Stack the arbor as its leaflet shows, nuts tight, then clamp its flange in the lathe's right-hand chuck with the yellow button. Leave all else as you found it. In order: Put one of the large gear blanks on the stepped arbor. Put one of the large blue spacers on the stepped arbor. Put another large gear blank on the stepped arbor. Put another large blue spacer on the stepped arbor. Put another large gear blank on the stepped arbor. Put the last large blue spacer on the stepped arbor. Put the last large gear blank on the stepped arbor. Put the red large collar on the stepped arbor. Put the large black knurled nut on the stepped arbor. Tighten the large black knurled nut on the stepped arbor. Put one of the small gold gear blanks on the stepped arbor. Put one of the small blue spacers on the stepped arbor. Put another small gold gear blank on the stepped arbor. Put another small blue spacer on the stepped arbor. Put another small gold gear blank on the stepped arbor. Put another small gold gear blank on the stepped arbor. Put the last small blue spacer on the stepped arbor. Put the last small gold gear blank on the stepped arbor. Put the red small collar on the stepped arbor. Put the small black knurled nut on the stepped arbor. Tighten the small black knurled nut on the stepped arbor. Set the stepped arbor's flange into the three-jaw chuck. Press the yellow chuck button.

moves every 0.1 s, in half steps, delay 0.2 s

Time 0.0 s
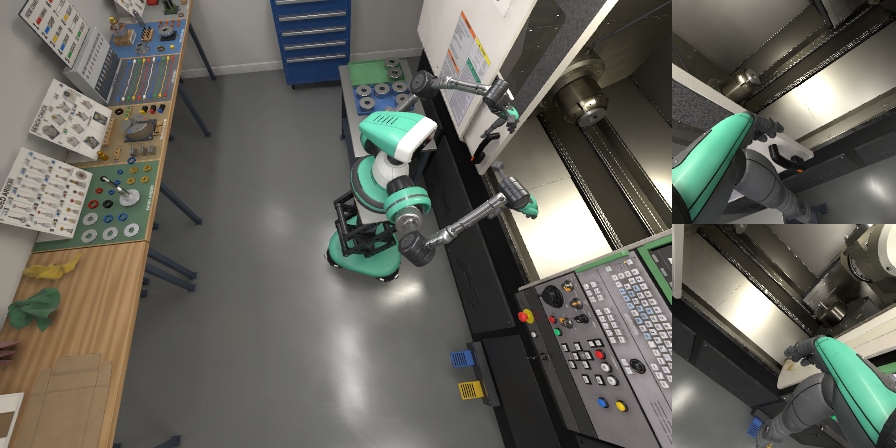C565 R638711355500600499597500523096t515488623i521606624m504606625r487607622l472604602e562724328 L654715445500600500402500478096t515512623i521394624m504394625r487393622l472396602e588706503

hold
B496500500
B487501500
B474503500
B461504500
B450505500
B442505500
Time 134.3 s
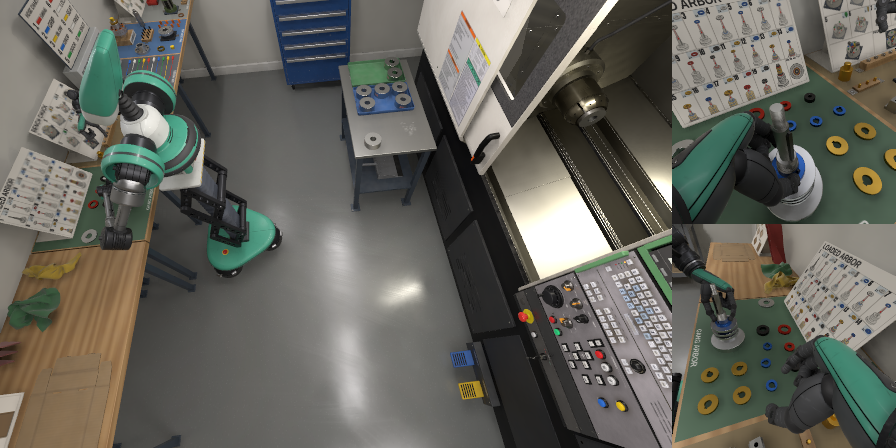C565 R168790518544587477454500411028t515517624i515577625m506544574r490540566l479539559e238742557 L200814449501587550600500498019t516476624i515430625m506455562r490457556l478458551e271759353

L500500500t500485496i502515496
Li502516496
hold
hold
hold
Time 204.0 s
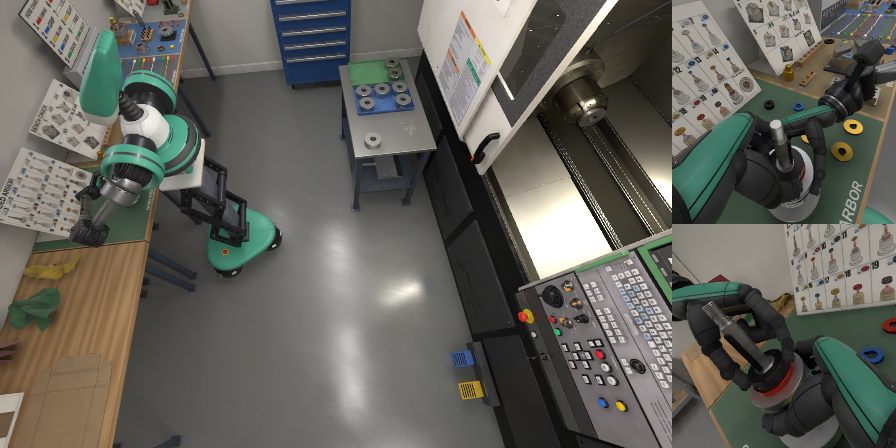C565 R200821448542538417411499454070t515506624i520590626m504591625r488591622l473588610e261772548 L200809450528587540583499444028t516483624i515424625m507456566r490460559l479460553e256742353

L498502504500584498500i501517497m500499498r500499499l500499499
L497502508500602498500
L499500510500610498500
L501500510500610498500r500499499l500499499
L503500508500592498500
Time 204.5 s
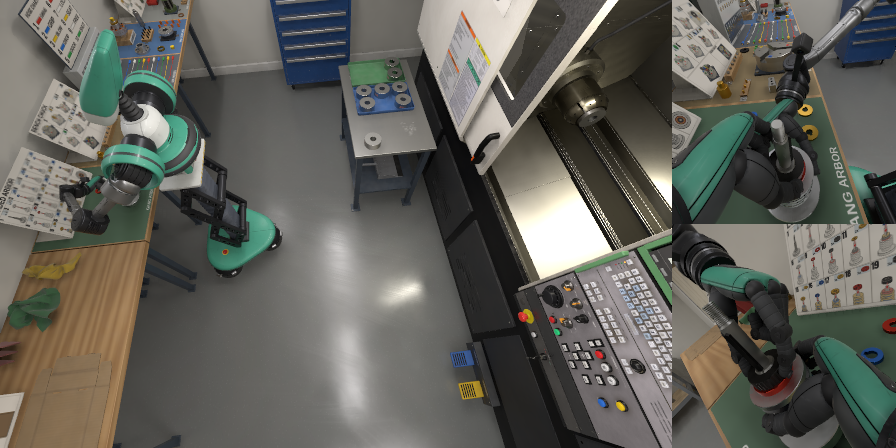C565 R200821448542538417411499454070t515506624i521590626m504591625r488591622l473588610e261772548 L200809450548587514529499404028t517483624i515425625m507455563r490458557l478459552e246748371

L503500506498570498500e472470640
L503498504498542500500
L502498502498518500500
hold
hold
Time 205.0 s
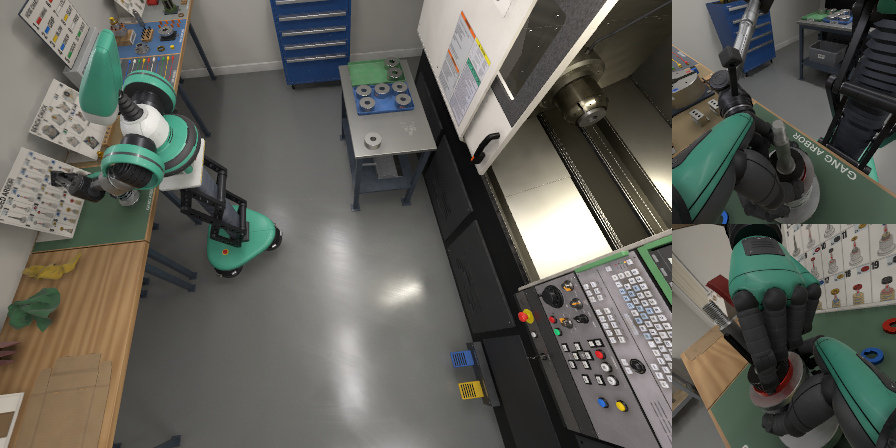C565 R200821448542538417411499454070t515506624i521590626m504591625r488591621l473588610e261772548 L200810450546587480460500408029t517484624i514426625m507455563r490457556l478458551e236743404

hold
hold
L502498502498498502500t499490499i501508499
L501498504t500499500i500501500
L501498504500496500500t500501500i500499500
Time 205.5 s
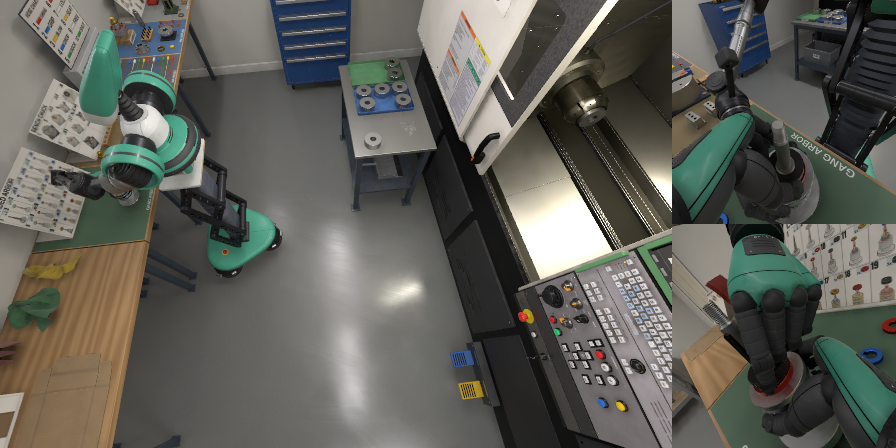C565 R200821448542538417411499454070t515506624i521590626m504591625r488591621l473588610e261772548 L200809450546586479459500409029t516484624i514426625m507455563r490457556l478458551e235742406

L500500502500492500500t501501500i500498500
L498500500500476500500t501500500i500497500
L499500496500454502500t501501500i500497500
L499500492500424502500t500503500i500494500m500501504r500502502l500501501e530514359
L501498490500402502500t499502500m500500506r500502506l501502505e551512337
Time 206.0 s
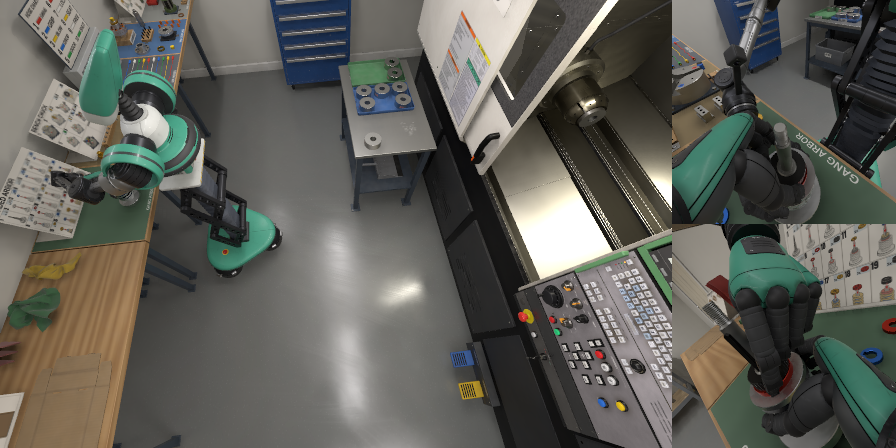C565 R200821448542537417411499454070t515506624i521590625m504591625r488591621l473588610e261772548 L200809451547586482466499406034t516488625i514424625m507455563r490457556l478458551e236743401

L501498488502390500500t499501500m500500506r500500505l500502504e568506341
L501500488502390502500t499499500i501498500m500500506r500501503l501502504e576496360
L503498492502406502500m500501505r500500502l500501505e559480397
L504496497502428502500m500501504r500500502e537468432
L502498496502440502500t500499500r500500502
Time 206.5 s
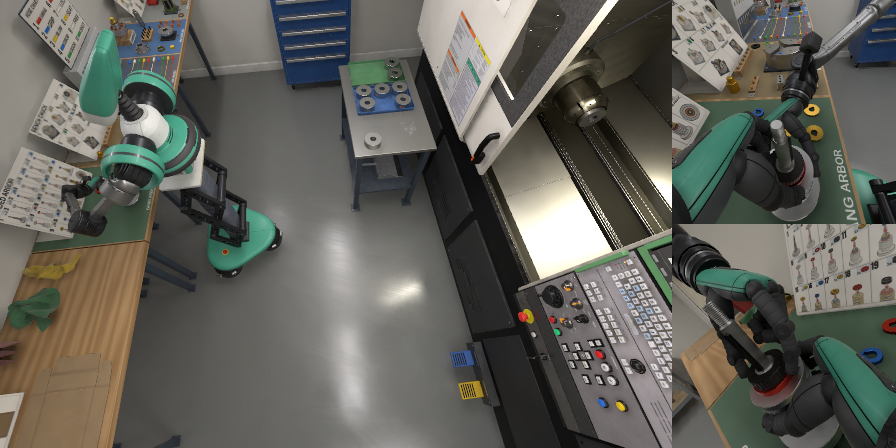C565 R200821448542538417411499454070t515506624i521590625m504591625r488591621l473588610e261772548 L200809450542587525553498415038t515490625i515418625m507456571r490459561l478461555e248745364

L502500496502444500500m500500501r500500502
L504500499502446500500r500500502e528500473
L506498499502448500500r500500502e541534481
L506500499500446500500l501500500
L502500498500446500500r500501501e555570499
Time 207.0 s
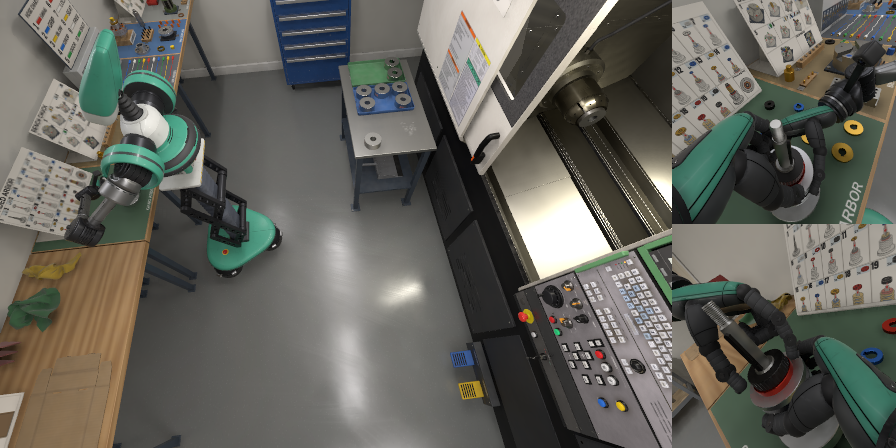C565 R200821448542537417411499454070t515506624i521590625m504591625r488591621l473588610e261772547 L200809450525587542586500449037t515489625i515417625m507457574r490459564l478461559e256739352

L502502498500436502500
L504502497498418502500
L504500499498404502500e536588553
L504498500500392502500
L504498502500392504500e505584601
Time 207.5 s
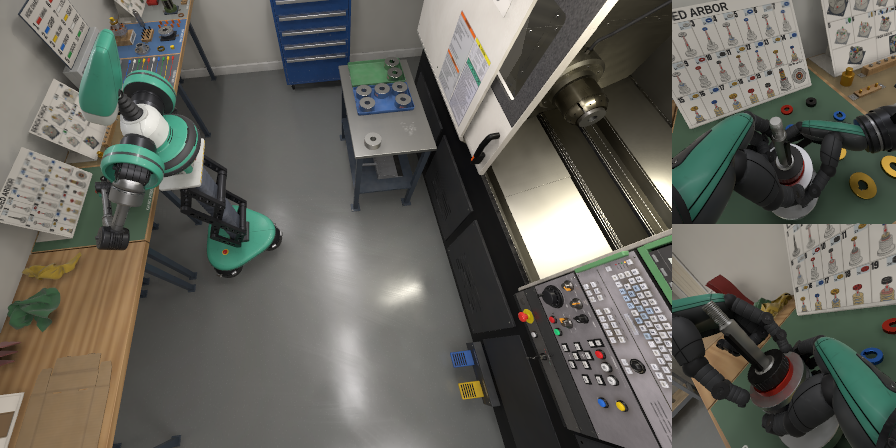C565 R200821448542538417411499454070t515506624i521590625m504591625r488591621l473588610e261772547 L201809450496587549600500510037t515489625i515417625m507457574r490460566l479461559e269756353

L506498503500410502500
L504500502498436500500
L504502500498466500500
hold
hold
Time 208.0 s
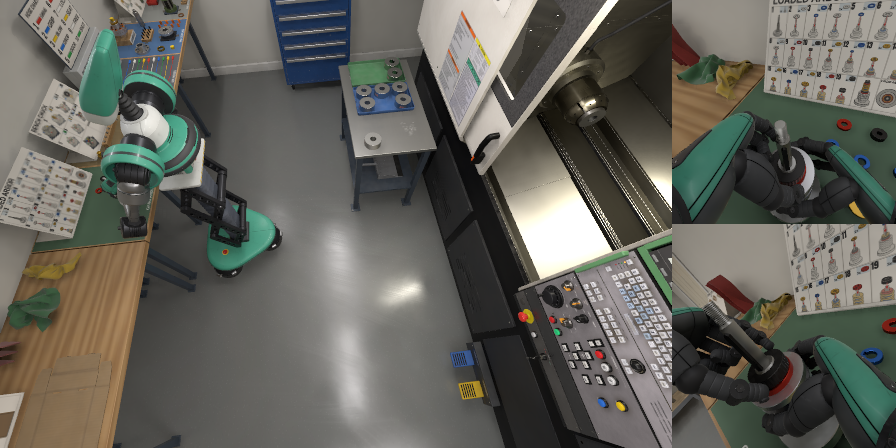C565 R200821448542537417411499454070t515506624i521590625m504591625r488591621l473588610e261772547 L200808450462586534567500574037t515489625i515417625m507457574r490460566l479461559e272774374

hold
L498502500498502498500t500497500i500504500
Rt505518499r499496500 L496504500498504498500t500491500i500505500
L496502498498504498500t500496500i500505500
L498502498500508498500t500496500i500505500
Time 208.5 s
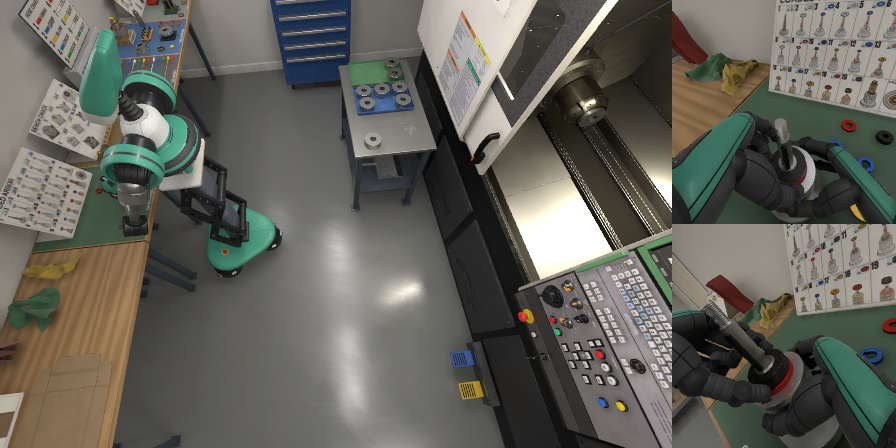C565 R200821448542538417411499454070t515506624i521590625m504591625r488591621l473588610e261772548 L200808450462587533566500575037t515489625i515418625m507457574r490460566l479461559e272775376

L498500498500524500500t500502500i500505500
L498500498500546500500t500498500i500502500e501470442
L496502498500574498500t500491499i501508499m500500498r500499498l500500499
L496504500500598496500t500484497i501515497m500500497r500500497l500500497e494426403
L496502500502606496500t500483497i502518497m500500497l501500497
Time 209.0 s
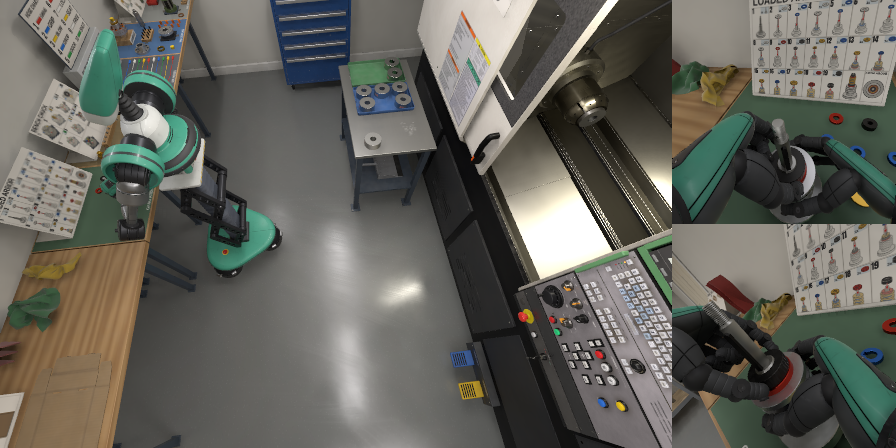C565 R200821448542538417411499454070t515506624i521590625m504591625r487591621l473588610e261772547 L200809450472587540582500558031t516485625i515423625m507457574r490460566l479461559e272772370

L496502500502602496500t499483497i502519497m500500497r500500497
L496500501502586498500m500500497r500500497l501499497e458418463
L498500502504568499500i502520496m500500497
L498500500502540498500m500500497r500500497
L500500500502516500500t501484497i502519497m500500497r499500497l500500498
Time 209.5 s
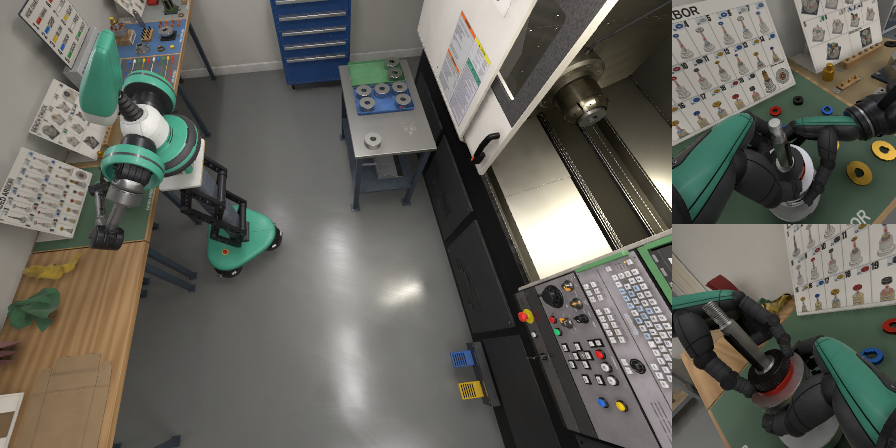C565 R200821448542538417411499454070t515506624i521590625m504591625r487591621l473588610e261772548 L200810450511587547598499478028t515482624i515423625m507456569r491460561l479461555e266753352

L502500500500504500500
Lm500500497r500499498l500500498
hold
Lt500486497i502516497r500499499l500499499
Lt500494499i501507499m500500501
L502500500502498500500t500501500i500499500r500501501l500500501
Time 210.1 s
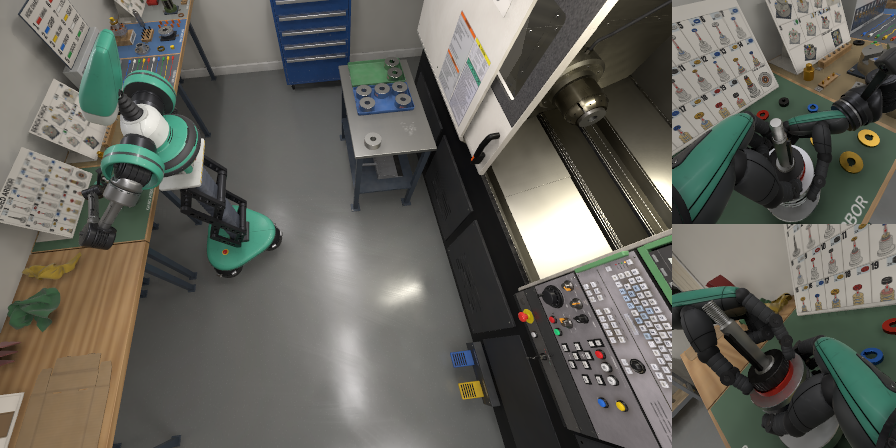C565 R200821448542538417411499454070t515506624i521590625m504591625r487591621l473588610e261772547 L200810450517587546594499466028t515482624i514424625m507456564r491459557l479460552e262747351

L502500500502496500500t500501500i500499500r500501501
L502500500502494500500t500502500i500498500
L504500500500480498500t500502500i500498500
L504500499498460500500t500505500i500496500m500500501
L506500499498432500500i501496500m500500505r500500502l500501503
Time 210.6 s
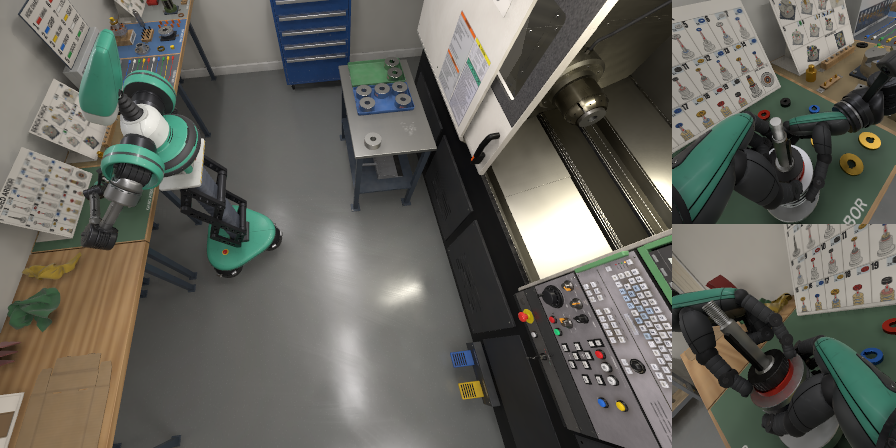C565 R200821448542538417411499454070t515506624i521590625m504591625r487591621l473588610e261772547 L200810450515586548595500470031t515484624i514421625m507456565r490460558l479460553e263748351

Rt504518499r501496500 L506498499500410502500m500500506r499499505l500501504e541582539
L504496500500396502500i501500500m500500506l500501503
L504494502500390504500m500500504r500500504e512586594
L503494504500402504500m500500503l501500502
L503494504498424502500r500500502l501499503
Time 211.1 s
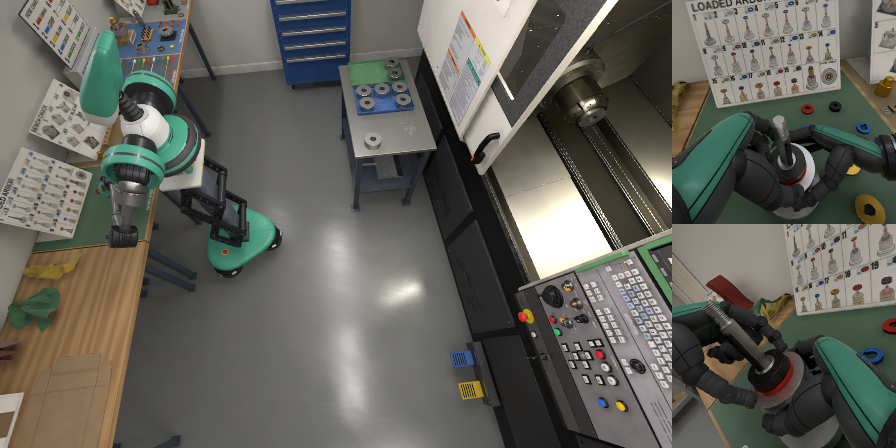C565 R200821448542538417411499454070t515506624i521590625m504591625r487591621l473588610e261773548 L201810449487587548596499529038t515489624i515417625m507457571r490460562l478461556e272764358

L504498502498454500500r500500502l501500502
Ll500500502
hold
hold
L498500502t500499500i500501500
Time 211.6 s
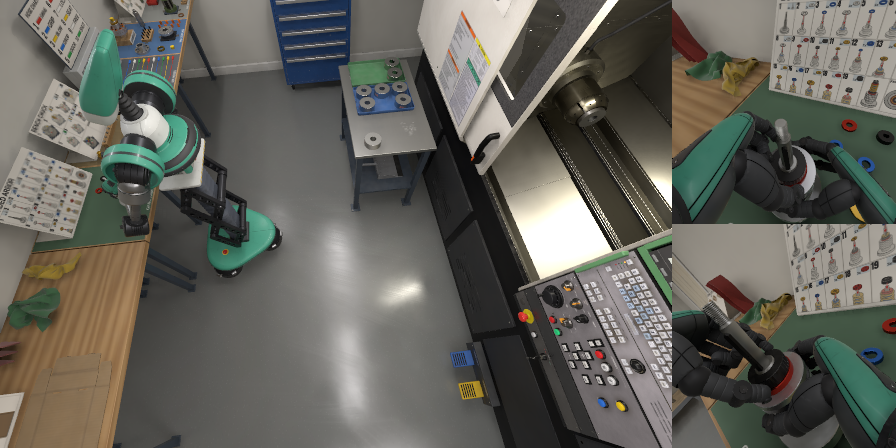C565 R200821448542537417411499454070t515506624i521590625m504591625r487591621l473588610e261772547 L200809449462587533565499576037t515489624i515418625m507457574r490460566l479461559e272776376

Rt505528497i499487500m500495500r501495500 L496502501498500500500t500493500i500507500
Rt505536494i499483500m500492500r501493500 Lt500489500i500511500
Rt505537494i499482500 L498500500t500491499i500508499l500500499
Rt506538493i499480499m500490499l500499500 Lt501480496i502519496m500500497r500500497l501500498
Rt506537493 Lt503468491i504530491l501500497
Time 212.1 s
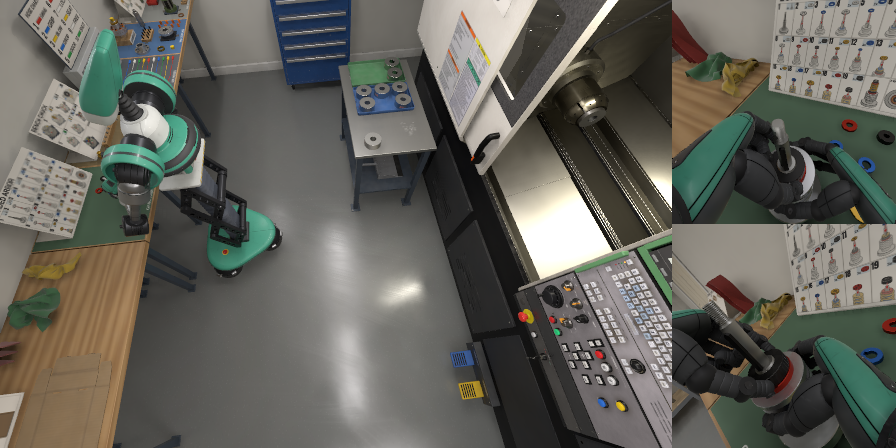C565 R200821448542538417411499454069t515507624i520590625m504591625r488591621l473588610e261772548 L200809450463587532565500576030t515484625i515423626m507457574r490460566l479461560e272776377

Rt506535494i500481499 Lt503465490i504533490m500500497r500500497
Rt505533495i500483500m500491500l499504499 Lt503464489i505535489m500500497r500500497l501500497
Rt505531496i500484500m500492500r500494500 Lm500500497r500500497
Rt505529496i499486500m500493500 Li504534489m500500497l500500498
Rt505527497 Lt503466489m500500497r500500497l500500498
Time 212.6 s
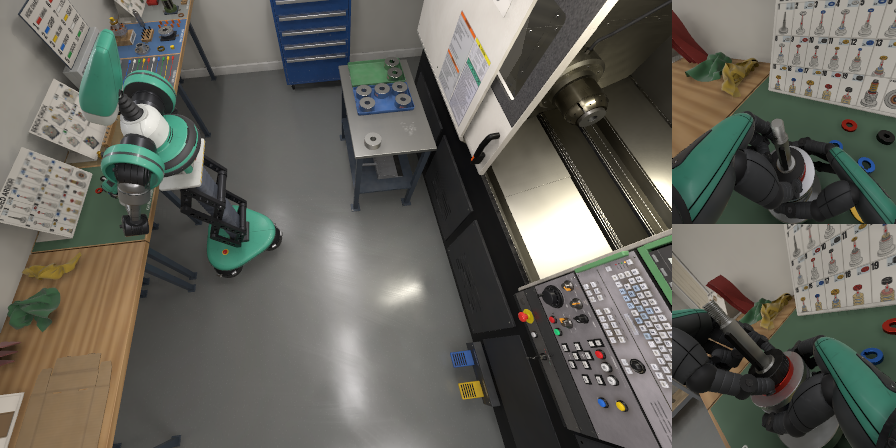C565 R200821448542538417411499454068t515507624i521589625m504591625r488591621l473585610e261773547 L200809450463587532565500576027t515483624i515425625m507457570r490460562l479461556e272776377

Rt505526497 L498496500500506502500
Ri500486500 L502496496500512504500t504467490i503532489m500500497r500499497l500499498
L502496496502524502500t504469492i505529492m500500497l500499498e501484462
L502496496502534500500t503472493i505527493
L500496496500540500500t501474494i504525494m500499498r499499499l500499499
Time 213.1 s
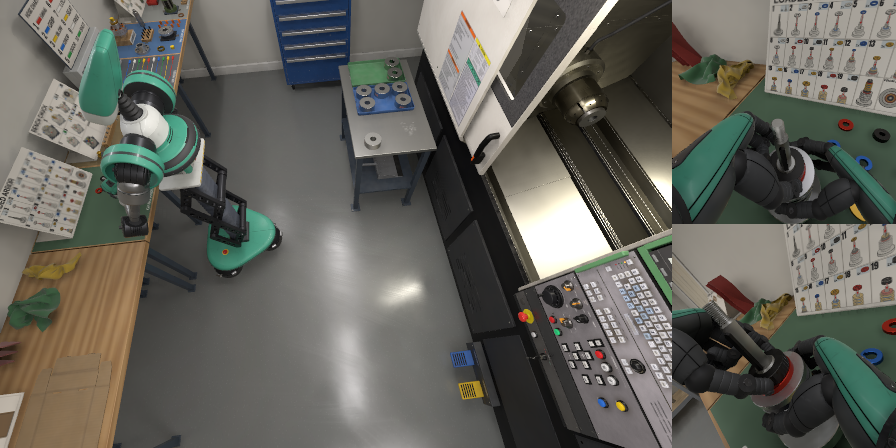C565 R200821448542537417411499454069t515507624i520590626m504591625r487591621l472589609e261773547 L199809450464587534569501572027t516482624i514425625m507456565r490460558l479460553e272775375

L498496498500540500500t501476494i502523494
L498496500500542500500t500476494r500499499l500499499
L500496498500542500500r500498499l500499499e498462453
L500496498502542500500t500474494i503524494
L498496498502542500500t500473493i503527493
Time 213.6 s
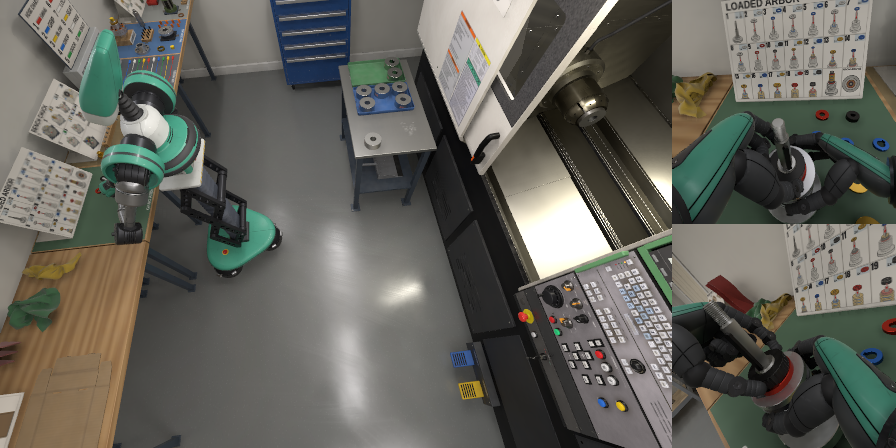C565 R200821448542538417411499454069t515507624i520590626m504591625r487591621l472589609e261773548 L200809449477587544590501544028t517483624i515425625m507455563r490459556l478459551e273769364

L498496498502538500500t500471492i503528492
L500496500500530500500
L500496500500518498500t500471493
hold
L502498498500504500500t500472493i505527493
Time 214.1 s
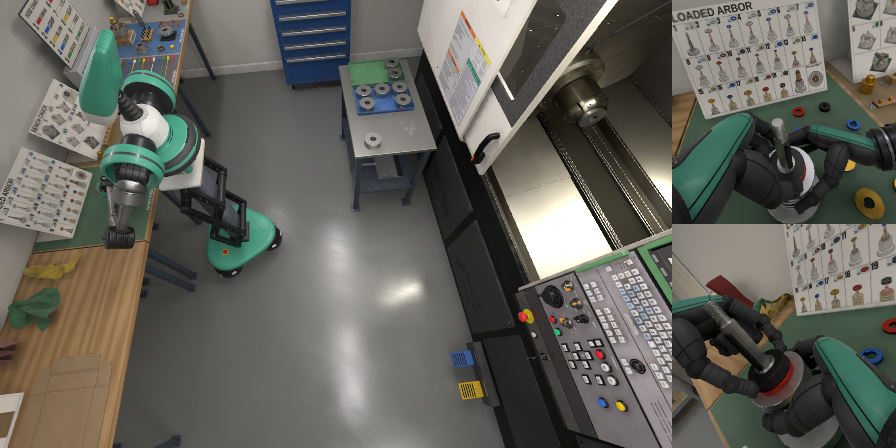C565 R200821448542538417411499454069t515507624i520590626m504591625r487591621l472589609e261772547 L200809450491587549599501515028t517483624i514425625m507455563r490457556l478458551e272761356

hold
Lt499474494i504525494
L502496500502506498500
L502496500500514498500
L502498500500524498500
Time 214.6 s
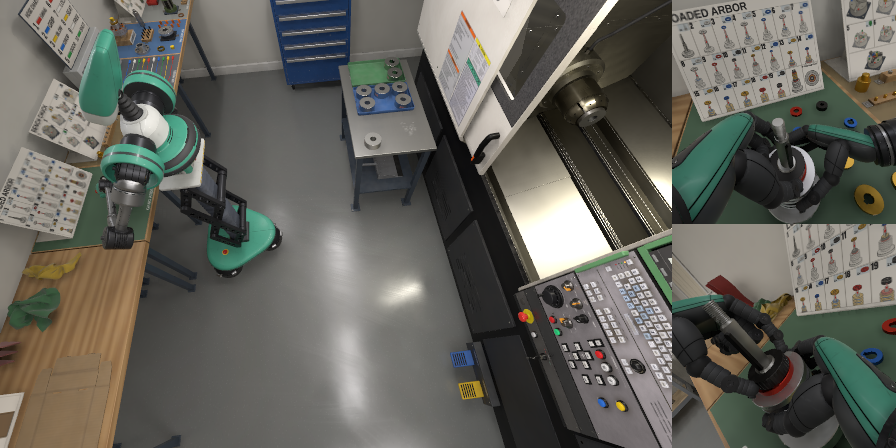C565 R200821448542538417411499454069t515507624i520590626m504591625r487591621l472589609e261772547 L200809450493587549599501513028t516482624i515424625m507455563r490457556l478458551e271760355

L502498500500534498500
Rt505527497 L500498500500540498500
L500498500500542498500e470452484
L500500500500544498500
L500500500500544500500
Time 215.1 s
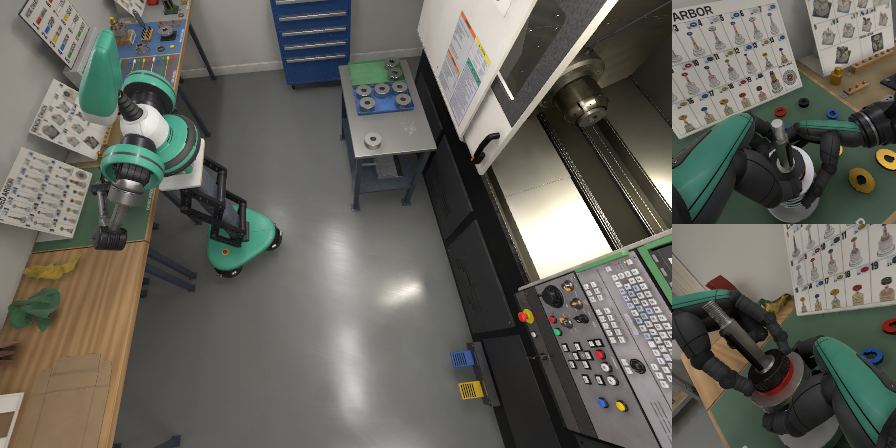C565 R200821448542538417411499454069t515507624i520590626m504591625r487591621l472589609e261772547 L200809450507587549599500487028t515482625i514424625m507455563r490457556l478458551e268755352

L502498500500542500500
L502500500500542498500
L500498502500536498500
Rt506530496i499484500 L500498502502530498500
L502498502502520500500
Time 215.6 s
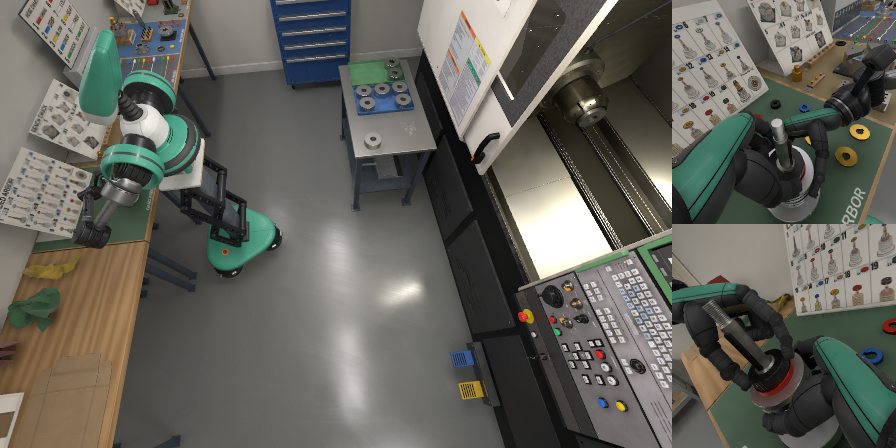C565 R200821448542538417411499454069t515507624i521590626m504591625r488591621l472589609e261772547 L200809450524587544588500453028t515482625i514424625m507455563r490457556l478458551e259743351

hold
hold
L504498500498502498500
Rt505529496i500485499r500494501 L504498502498510498500
L504500502498518498500t499476494
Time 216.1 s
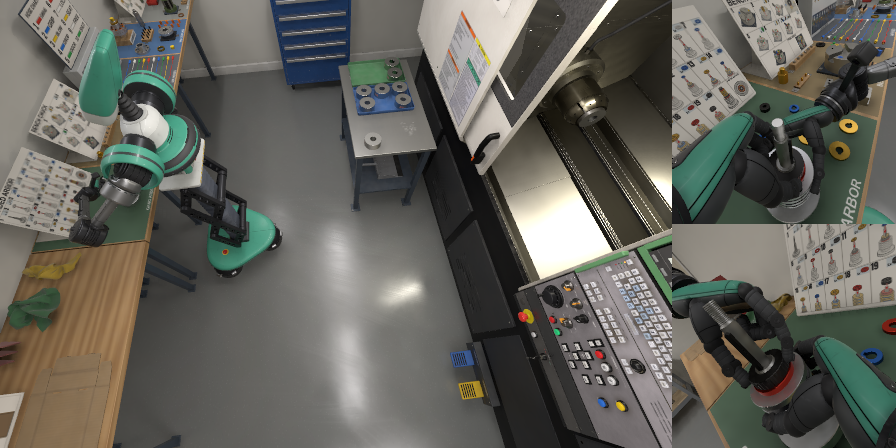C565 R200821448542538417411499454069t515507624i520590625m504591625r487591621l472589609e261773547 L200809450528586542583501444028t515482625i514424625m507455563r490457556l478458551e257742353

Rt506528497i500486500 L501500504498528498500
Rt506527497r500495500 L501500504498538500500
Rt506525497i499487500 L501500504498542500500
Rt506524497i499487500m500494499r500496500 L501500504500544498500
Rr500495500 L503500504500544498500
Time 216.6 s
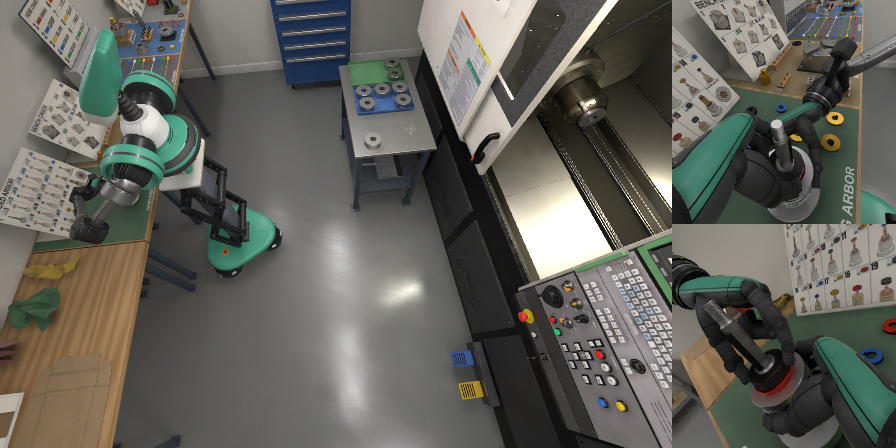C565 R200821448542538417411499455068t515507624i520590625m504591626r487591622l472589609e262773547 L200809450535587535571500430028t515482625i514424625m507455563r490457556l478458551e255744356

L503500506500542498500
L500500504498542500500
L498500502498540500500e468496546
L496498501500534500500t498476494i503522494
L494498499500524500500t497478495i503521495
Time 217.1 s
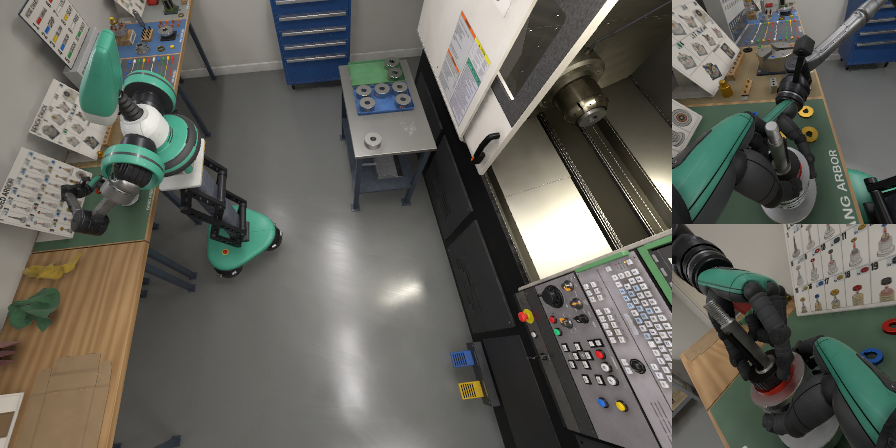C565 R200821448542538417411499455069t515507624i520590625m504591625r487591621l472589609e261773547 L201809451547586518537499407026t516481624i515427625m507455563r490457556l478458551e249747366

Rt504523498m500493500 L494500497500514500500t497479495i503518496
L494500497t496481495i502517496
Rt504521498i500487500 Li502515496
L494500497498498502500t495483496i501514497
Lt495484496i501513497
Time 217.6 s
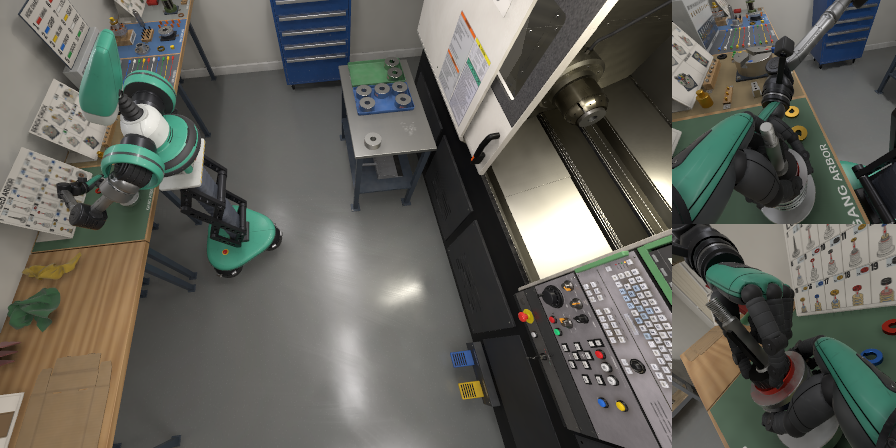C565 R199821448542538417411499454069t516507624i520591625m504591625r487591621l472589609e261772547 L201809451550586511523500403023t517480624i517429625m507455563r490457556l478458551e244747373

Lt495485496
Rt503522498 L492500497500500502500t495485497
L488500497500508502500
L486500496500516504500
L486500498500526504500
L488500499500534502500
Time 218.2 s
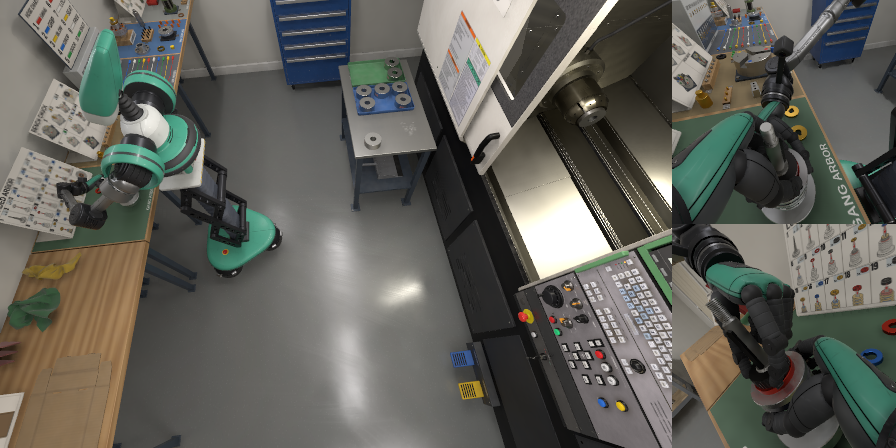C565 R199820448542538417411499454069t516507624i520591625m504591625r487591621l472589609e261772547 L201809451550586510520500402024t517480624i516429625m507455563r490457556l478458551e244747374

L490500501498540502500i501512497
L492500501498542502500t491487497i501511498
L492500501498542502500t489489497i501510498
Rt501521498i501485500 L494500503498540502500t488490497i501509498
L494500503498530502500t488492497i501508498
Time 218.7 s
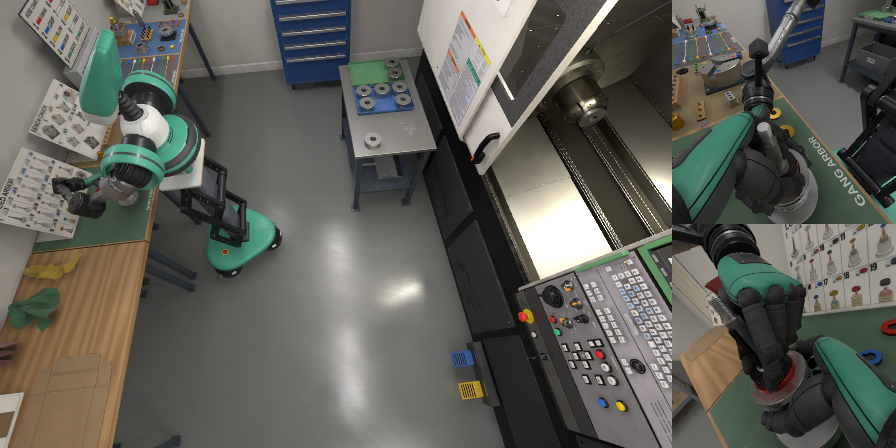C565 R199820448542538417411499455069t517508624i520591625m504592625r487592621l472589609e261772547 L201809450550587497494500400021t521478624i516429625m507455562r490457556l478458551e239746387

L494498503500520502500t488493498i501507499
L494498501500516504500i500506499
L494498501498516504500t488489497i500508498
Rt500520499i500486501r501494500 L494498501498514502500i501509498
L494498503498514502500i501509498
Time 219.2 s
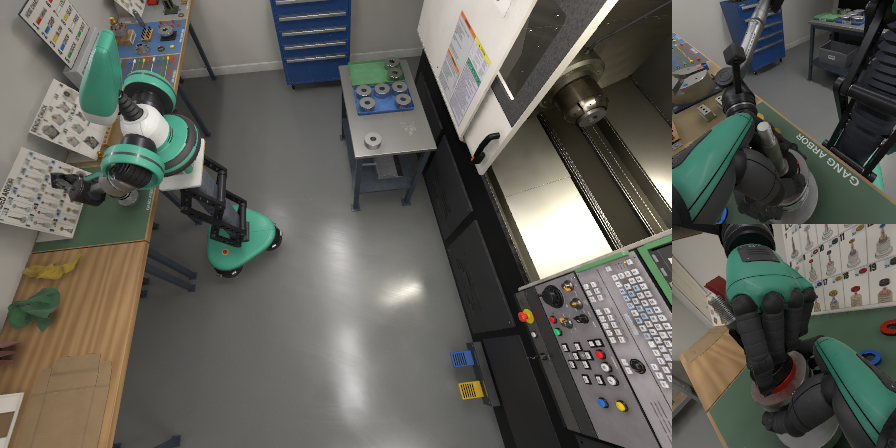C565 R199820449542538417411499455068t516508624i520591625m504592625r487592621l472589609e261772547 L201810450548586485469501405022t522479624i517430625m507455562r490457556l478458551e236744399

L494498503500516502500t489488497i501510498
Rt501524497i500484500m501492499 L496498503500518502500t489487497i501511498
Rt502530495i500481499m501490499r501493501 L496498503498514502500t489486496i501512497
Rt503532494i500480499m501489499r501492501
Rt504530495i500483500 Lt489488497i500510498
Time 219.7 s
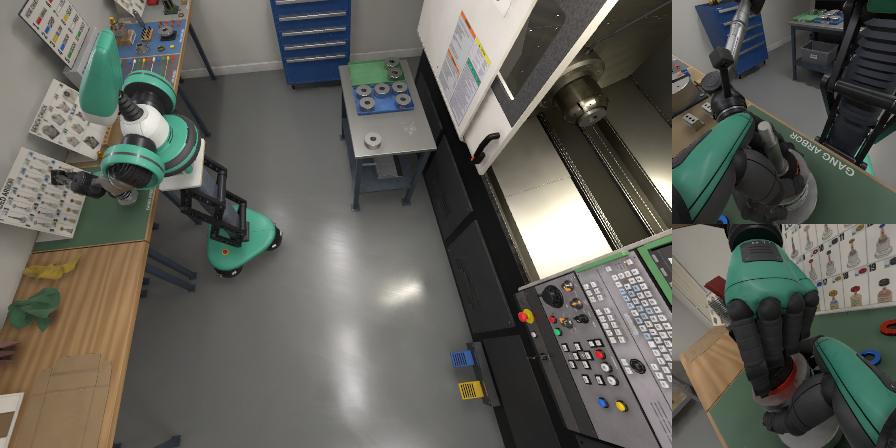C565 R199820449542538417411499455068t514508624i520591625m504592625r487592621l472589609e261772548 L200810450545587478455501411022t520479624i517429625m507455562r490457556l478458551e236742409

Rt505527496i500486500m500490499r501493500 Lt490489497i500509498
Rt504522498i500488501m500492500 Lt493492498i500507499
Rt505518499i500489501m500493500r501494500 L496494503500498504500t497497499i500503499
Rt505516499i500490501 L495492505t500501500i501500500
Rt505514500m500494500 L496494503500496504500t500501500i500499500
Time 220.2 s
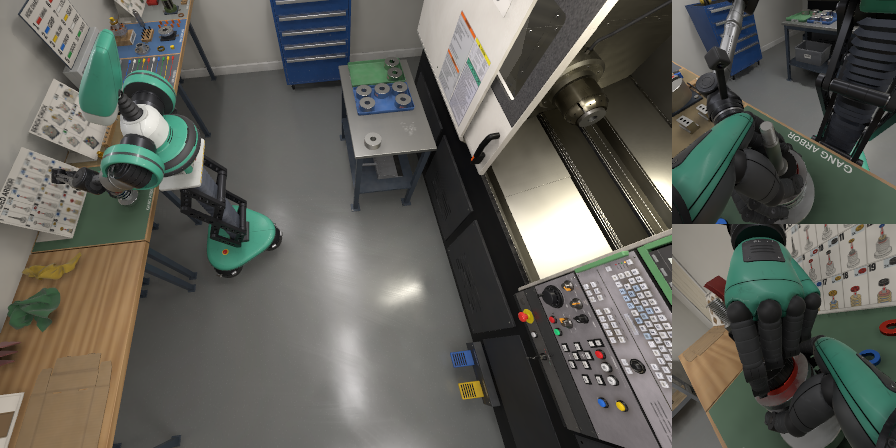C565 R199821449541538417411499455066t513510624i520590625m504591625r488592621l472590609e261772548 L200810450545586476453500412022t519479624i517429625m506455562r490457556l478458551e236742412

Rt506516499i500489500r500494500 L498494502500496504500t500501500i500499500
Rt507521498i499487500m500493500 L498498500500496502500t499500500i500498500
Rt507526497i499485500m500492500r500493500 L498498498500492502500t499504500i500495500m500500501r500501501l500501501
Rt507527496 L498500498500476502500t497511500i499488500m500501506r500501502e499502447
L499500496500456500500t495512499i498488500r500502506l501502505
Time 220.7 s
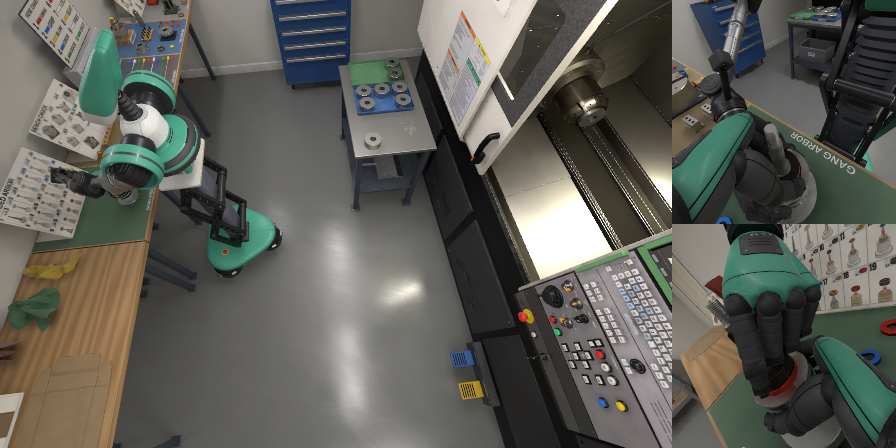C565 R199821449542538417411499454067t513508624i521589625m504591625r488592621l472590609e261772547 L200809451544587478455500411027t520482625i517426625m507455563r490457556l478458551e236742408

Rt507525497 L499500492500430500500t496507500i498493500m500500506r500501504l501501504
L499500490502408502500t498501500m500500506l501502504
Rt507523497i500487500m500493499 L502498486502396502500m500500505r500502503l500501505e559514336
Rt507522498m500494499 L503496488504396500500r500502503e569502355
Rt506521498i499488500 L503498490504400500500m500500502r500501503l500499503
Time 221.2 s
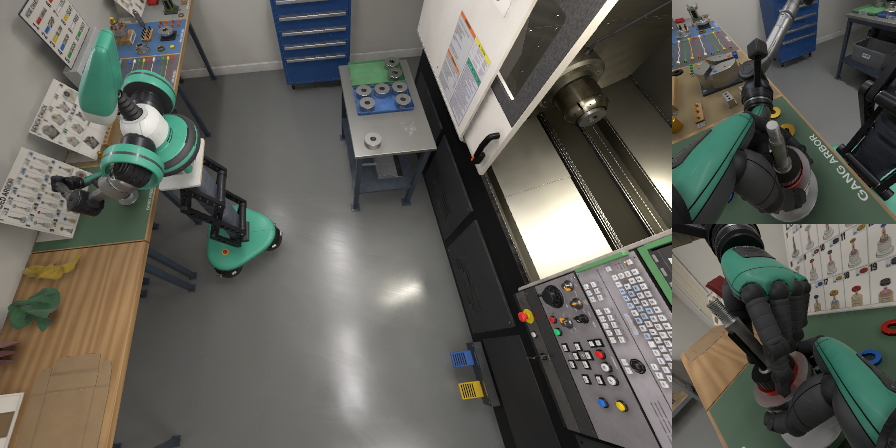C565 R199821449542538417411499454066t514509624i520589625m504590626r487592621l472590609e261772547 L199809451548587494490499400044t515494624i515414625m507456569r490459561l478460555e240745383

Rt505520498i499490500r500494501 L503498492502404502500r500500502l501499501
Rt505519499m500495500 L505498495502416502500
L504496497504432502500r500499501
Rr500495500 L506496499504442500500r500499501e532500470
L506498499502446500500
